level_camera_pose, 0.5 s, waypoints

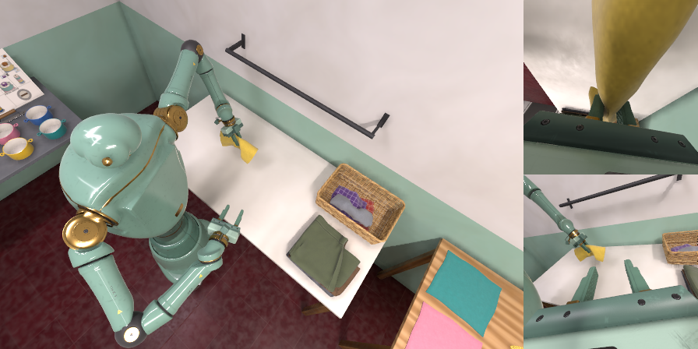R -53 944 394, 34 21 92, 94 -1 -34, 48. L -60 1118 869, 37 88 -29, 63 0 77, 19. Base. Camera 1288, 5 86 51, 100 -6 0
R487736348534521592594499466048 L485779467537588471563500577019 B500500500

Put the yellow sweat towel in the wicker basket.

L506765476539589474556500583010
